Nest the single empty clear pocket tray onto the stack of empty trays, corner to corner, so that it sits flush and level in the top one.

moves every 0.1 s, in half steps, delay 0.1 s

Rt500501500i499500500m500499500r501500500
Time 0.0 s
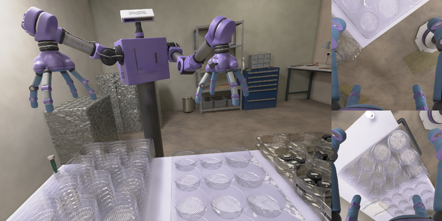C517 R398526407500600500599500513195t500390679i609500679m500609679r391500679 L558545429500600500401500486196t500610679i610500679m500390679r390500679

R503500497501500498500t500512500i488500500m500488500r512500500 L504500501
R508502490500500494500 L510500501500498500500
R519506477501500485500t500510499i489500499m500489499r511500499 L525502507501496498500
R530510464502502477500t500506499i490500499m500490499r510500499 L540504512501494498500
R539518450500504470500t500505500i489500500m500489500r511500500 L548506515501492498500
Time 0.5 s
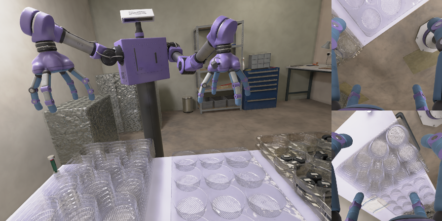C517 R403528403510599501599490513170t500404679i594500679m500594679r406500679 L563545430501600500401501484196t500610679i610500679m500390679r390500679

R546524440497504465500t500506500i488500500m500488500r512500500 L550506515503492497500
R550530437496504463500t500507500i487500500m500487500r513500500 L540504512
R555532439497504461500t500508500i488500500m500488500r512500500 L529502508501498498500
R557532446495504460500t500508500i488500500m500488500r512500500 L515502505
R559534453492504461500t500509500i488500500m500488500r512500500 L506502502500498500500
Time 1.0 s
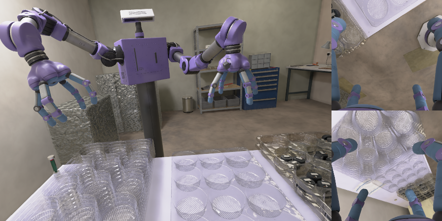C517 R418535387542591499590458510141t500415679i576500679m500576679r424500679 L573546433503600501402503480196t500610679i610500679m500390679r390500679

R556532462490506461500t500509500i488500500m500488500r512500500 L500500500
R553532470490506461500t500510500i488500500m500488500r512500500
R546530478490508463500t500510500i488500500m500488500r512500500
R541528485490510463500t500512500i488500500m500488500r512500500
R532524492488512462500t500512500i495500500m500495500r505500500
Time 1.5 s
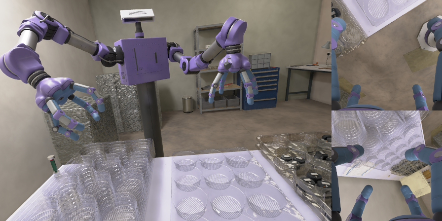C517 R433542379570571490572431509107t500431679i558500679m500558679r442500679 L573546433502600501402503479196t500610679i610500679m500390679r390500679

R525522496487516464500t500512500i495500500m500495500r505500500
R516520502489518466500t500512500i497500500m500497500r503500500
R508518507488520468500t500503500i492500499m500492499r508500499
R503518510487524470500t500512497i477500494m500477494r523500494
R502518513489526471500t500505499i493500499m500493499r507500499
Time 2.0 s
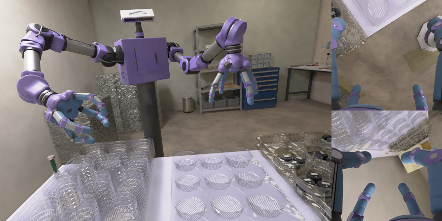C517 R437547379584546470550414508081t500446678i546500677m500546677r454500677 L573546433502600501402503479196t500610679i610500679m500390679r390500679

R503518516492526474500t500515496i486500495m500486495r514500495
R507516517493526478500t500497502i513500503m500513503r487500503
R510514519494526481500
R517514517495526483500
R526512516496526486500
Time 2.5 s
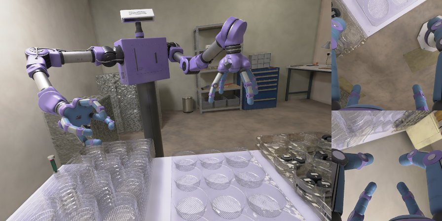C517 R439550382581527448534406503082t500449679i550500678m500550678r450500678 L573546433502600501402503479196t500610679i610500679m500390679r390500679

R535508516500524489500
R540506514501524490500
R542502508503524492500
R545498505504522495500
R547498504507520498500
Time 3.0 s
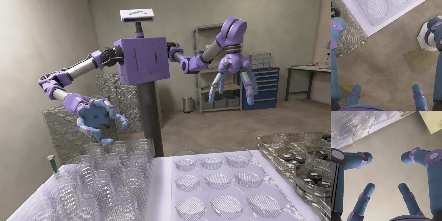C517 R449551385570522432526404495084t500448679i552500679m500552679r448500679 L573546433502600501402503479196t500610679i610500679m500390679r390500679

R550498503509518499500
R553498500511518500500
R556498498514518503500
R556500498517516506500
R556504498518514509500
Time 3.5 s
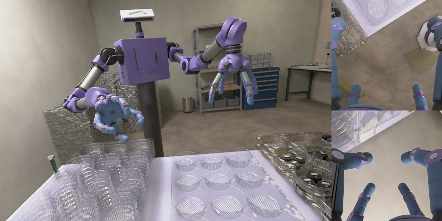C517 R463551385558531425525405480084t500448679i552500679m500552679r448500679 L573546433502600501402503479196t500610679i610500679m500390679r390500679

R556510498521512512500
R562516498524510515500
R568522499528506516500
R572530500531504519500
R573534502533500522500
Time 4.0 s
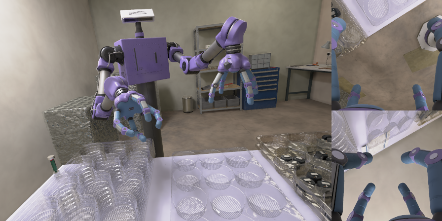C517 R480557385547555431536417458084t500448679i552500679m500552679r448500679 L573546433503600501402503479196t500610679i610500679m500390679r390500679

R575540505533498522500
R573544502533496522500
R575548503532496524500
R575550503532496524500
R575554505530496523500
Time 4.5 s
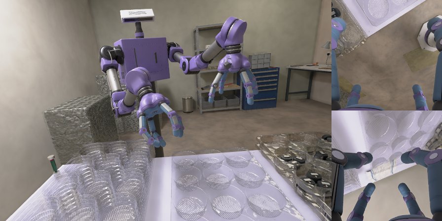C517 R500570386534581453553442438084t500448679i552500679m500552679r448500679 L573546433503600501402503479196t500610679i610500679m500390679r390500679

R574558507530496523500
R571560510528496523500
R566558512526498522500
R559556514524498521500
R553550519523498519500
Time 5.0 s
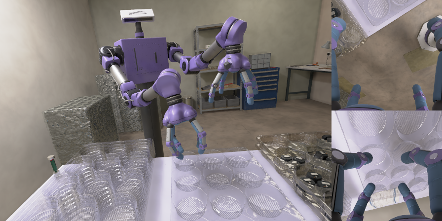C517 R518586390516596477564472429084t500448679i552500679m500552679r448500679 L573546433503600501402503479196t500610679i610500679m500390679r390500679

R542542519520498515500
R526528516513500511500
R513516511506500506500
hold
hold
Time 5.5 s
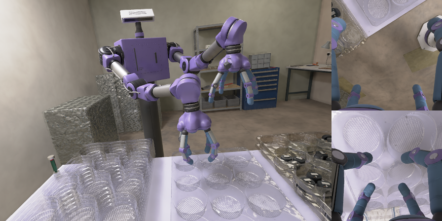C517 R524593394507599487566485427084t500448679i552500679m500552679r448500679 L573546433502600501402503479196t500610679i610500679m500390679r390500679

hold
R500510500t500504500i497500500m500497500r503500500
R500520500t500505500i496500500m500496500r504500500
R500534500t500505500i496500500m500496500r504500500
R501542498t500505500i496500500m500496500r504500500
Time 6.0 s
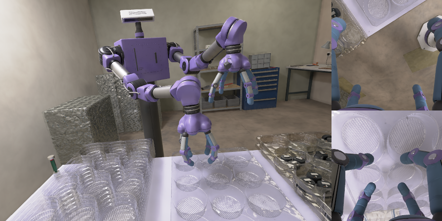C517 R524597394507599487567485427076t500453679i549500679m500549679r451500679 L573546433502600501402503479196t500610679i610500679m500390679r390500679

R501542498t500504500i496500500m500496500r504500500
R501538498i496500500m500496500r504500500
R500530500t500503499i497500499m500497499r503500499
R500522500t500506498i492500498m500492498r508500498
Rt500502500i498500500m500498500r502500500
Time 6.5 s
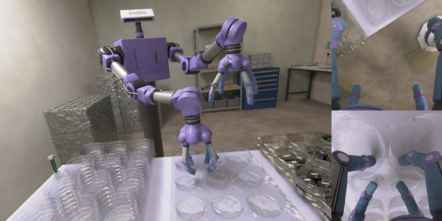C517 R524606394507599487567485427064t500459678i543500678m500543678r457500678 L573546433502600501402503479196t500610679i610500679m500390679r390500679

R500504500t500504499i494500499m500494499r506500499
Rt500496501i503500501m500503501r497500501
Rt500503501i498500501m500498501r502500501
Ri498500501m500498501r502500501
hold
